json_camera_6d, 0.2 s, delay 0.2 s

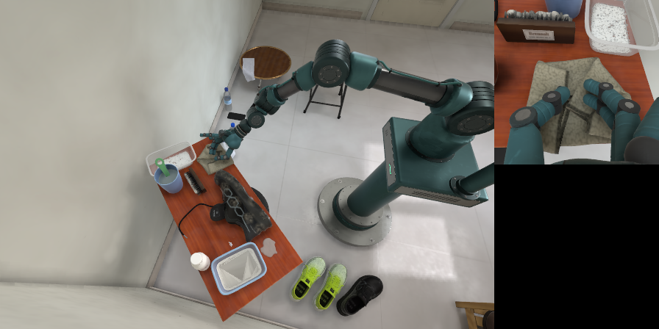R -144 -45 1008, -72 62 32, -53 -79 33, 17, tips 0 -18 144, 35 103 129, 12 17 147, -12 16 146, -35 102 130. Camera 885, -1 -50 -87
{"arm": {"position": [-0.144, -0.045, 1.008], "rotation": [-0.449, -0.068, -0.891, -0.527, -0.785, 0.326], "gripper": 0.017, "thumb": [0.000, -0.018, 0.144], "index": [0.035, 0.103, 0.129], "middle": [0.012, 0.017, 0.147], "ring": [-0.012, 0.016, 0.146], "little": [-0.035, 0.102, 0.130]}}

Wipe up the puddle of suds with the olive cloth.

{"arm": {"position": [-0.144, -0.042, 1.012], "rotation": [-0.459, -0.086, -0.884, -0.514, -0.786, 0.344], "gripper": 0.037, "thumb": [0.000, -0.030, 0.144], "index": [0.035, 0.103, 0.129], "middle": [0.012, 0.028, 0.147], "ring": [-0.012, 0.028, 0.146], "little": [-0.035, 0.102, 0.130]}}
